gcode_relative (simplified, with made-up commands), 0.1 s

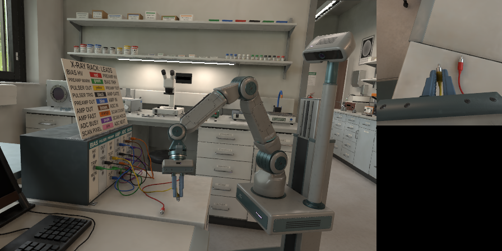R 544 212 57, 2 46 -89, 100 -2 1, 11. Base. Camera 711 1079 439, -21 -97 -15, -98 21 6

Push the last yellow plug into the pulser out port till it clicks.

G91 G1 X12.2 Y-7.8 Z10.9 A0.8 B0.0 C-6.3 S0.4
